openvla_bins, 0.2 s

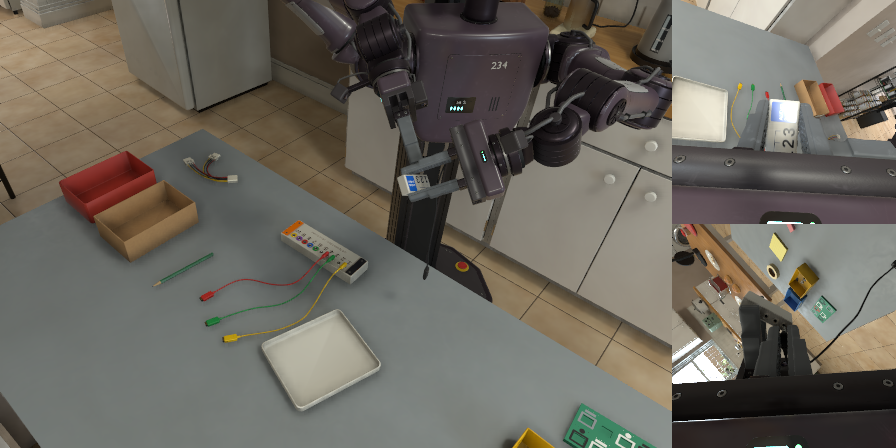R 124 -105 833, 26 95 -18, 19 13 97, 7. L 115 -61 793, -93 30 23, -26 -95 17, 29. Camera 832, 3 -74 -67

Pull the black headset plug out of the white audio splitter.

126 118 130 128 128 128 1 128 128 128 128 128 128 0
